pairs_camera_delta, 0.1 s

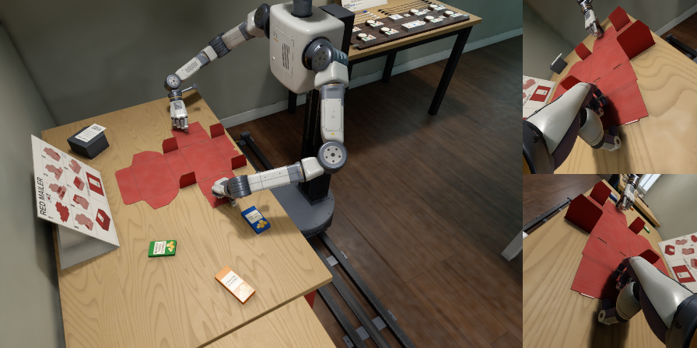R -368 -221 1699, 5 78 62, 29 59 -76, 29, tips 16 16 107, 16 76 107, 6 44 75, -10 40 66, -22 39 60. L -136 95 1380, -6 64 77, 61 63 -48, 29, tips 15 -16 107, 16 -76 107, 6 -44 74, -10 -40 66, -22 -39 60. Base. Camera 1041, -1 -71 -71

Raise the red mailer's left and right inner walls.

R: position x=+1 y=-6 z=-9 rotation rx=-0.2 ry=+0.1 rz=-0.1 grip=-2 thumb thumb_x=+0 thumb_y=+2 thumb_z=-1 index index_x=+0 index_y=+0 index_z=+0 middle middle_x=+0 middle_y=+0 middle_z=+0 ring ring_x=+0 ring_y=+0 ring_z=+0 little little_x=+0 little_y=+0 little_z=+0 | L: position x=-2 y=-9 z=-6 rotation rx=+0.4 ry=+0.0 rz=+0.0 grip=-1 thumb thumb_x=+1 thumb_y=-1 thumb_z=+0 index index_x=+0 index_y=+0 index_z=+0 middle middle_x=+0 middle_y=+0 middle_z=+0 ring ring_x=+0 ring_y=+0 ring_z=+0 little little_x=+0 little_y=+0 little_z=+0 | base forward=+0 left=+0 turn_left=+0.0
